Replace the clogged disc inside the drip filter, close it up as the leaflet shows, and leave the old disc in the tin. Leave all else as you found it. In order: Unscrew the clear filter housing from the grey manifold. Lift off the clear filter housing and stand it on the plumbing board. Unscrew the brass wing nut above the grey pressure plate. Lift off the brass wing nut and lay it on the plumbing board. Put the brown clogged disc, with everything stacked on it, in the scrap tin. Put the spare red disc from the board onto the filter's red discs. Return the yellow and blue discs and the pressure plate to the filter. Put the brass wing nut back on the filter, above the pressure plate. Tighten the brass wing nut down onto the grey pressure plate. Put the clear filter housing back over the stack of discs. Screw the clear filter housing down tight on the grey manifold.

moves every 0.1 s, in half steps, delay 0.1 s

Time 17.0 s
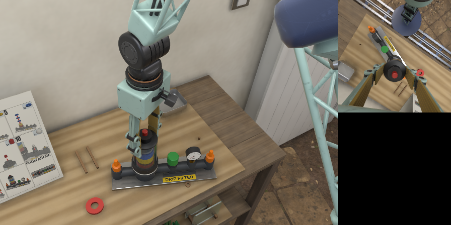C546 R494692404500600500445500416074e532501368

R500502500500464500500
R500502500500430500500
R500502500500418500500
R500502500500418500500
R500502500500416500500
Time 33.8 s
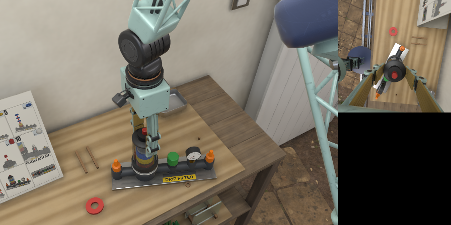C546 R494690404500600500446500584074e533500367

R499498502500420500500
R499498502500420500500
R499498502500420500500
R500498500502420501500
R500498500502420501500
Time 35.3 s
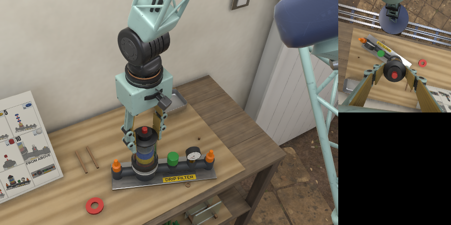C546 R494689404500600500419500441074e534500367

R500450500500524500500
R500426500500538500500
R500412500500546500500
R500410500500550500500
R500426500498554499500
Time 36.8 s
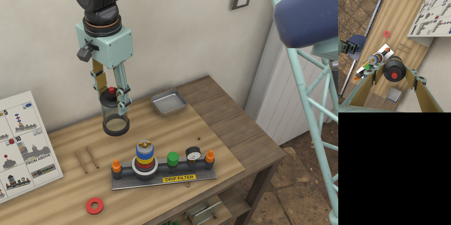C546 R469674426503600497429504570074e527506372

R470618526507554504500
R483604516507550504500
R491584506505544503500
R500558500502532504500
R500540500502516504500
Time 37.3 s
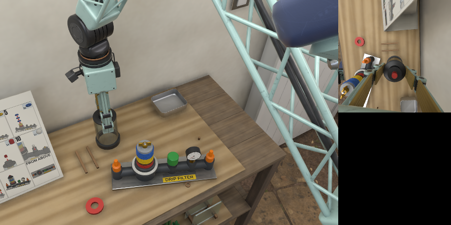C546 R461703433501600499471501596074e511524386

R503520499
hold
hold
R503502499501500498521
hold
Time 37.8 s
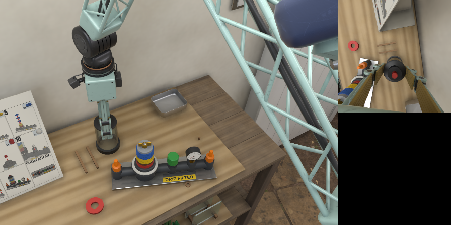C546 R461708433499600500478500598074e510526388

R500502500
hold
R500496500
R500482500
R500462500500502500500
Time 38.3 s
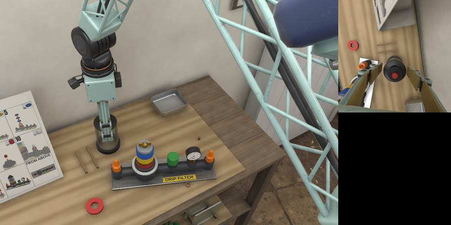C546 R461708433500600500478500598095e510526388

R500436500500504500500
R500420500500506500460
R501416498498508499460
R507424493498510499460
R525436478498510499500
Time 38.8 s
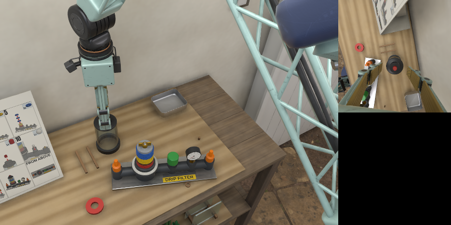C546 R461691433500600501482499598095e517516381

R551444456498508499460
R579458433498508499467
R597472419498510499500
R600486414498510499500
R592502418497508498500
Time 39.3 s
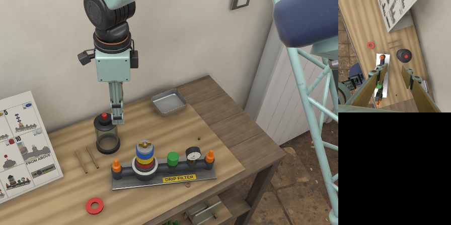C546 R477678419499600501491499600055e532501368

R575518436496508495500
R554526454496506495500
R527532475496504495500
R511530490
R500518500498502496500
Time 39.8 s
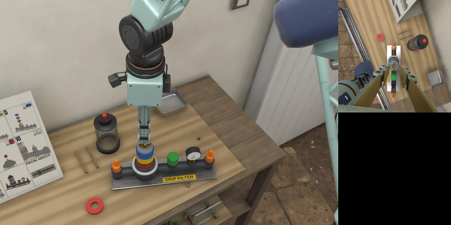C546 R494682404499600501498499600037e539496362

R500506500
hold
hold
hold
R500502500500496500500
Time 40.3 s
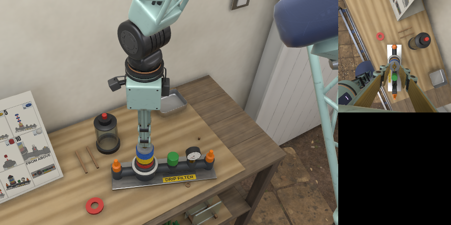C546 R494685404500600500499500600037e537497364

R500514500500484500500
R500526500500474500500
R500532500500480500500
R501530498
R500520500
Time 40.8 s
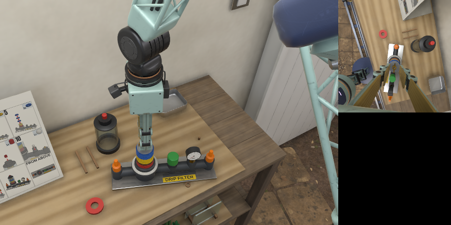C546 R494689404500600500485500599037e534500367

hold
hold
R500500500500500500464
hold
hold
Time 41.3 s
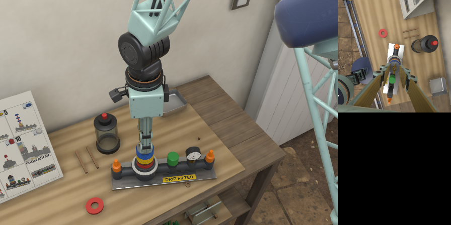C546 R494692404500600500485500599037e532501368

hold
hold
hold
hold
hold
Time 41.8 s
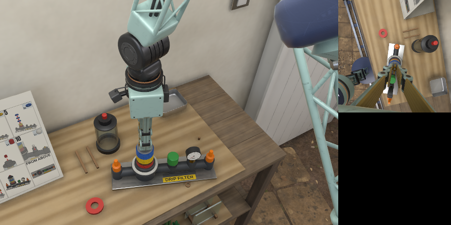C546 R494692404500600500485500599016e532501368

R500500500500466500500
R500500500499432502500
R500500500499420502500
R500500500500422500500
R500500500503420499500
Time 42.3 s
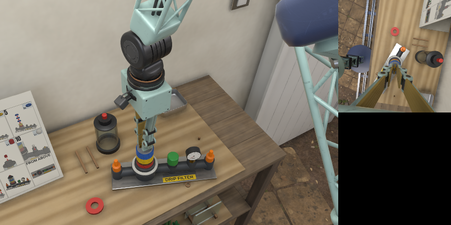C546 R495692404499600499442500581016e533501369

R500500500503420499500
R500500500499420502500
R500500500499426502510
R500500500500452500500
R500500500501482498500
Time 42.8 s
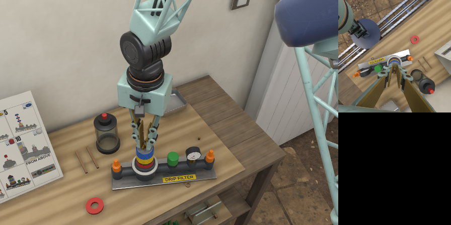C546 R495692404499600499403500523016e533501369

hold
R501500503
R504500521
R508498540
R511498547500500500500
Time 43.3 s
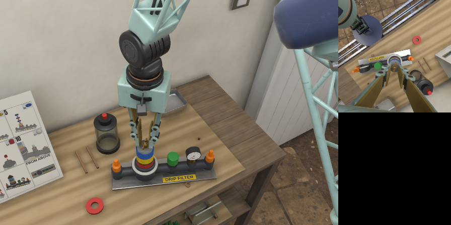C546 R495692407500600500402500519026e532502369

R509500543502500501474
R503502525
hold
hold
hold
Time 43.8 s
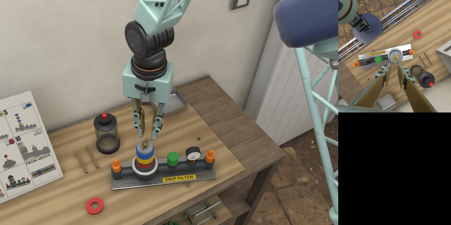C546 R496692414500600500402500520026e534503374

hold
hold
hold
hold
hold
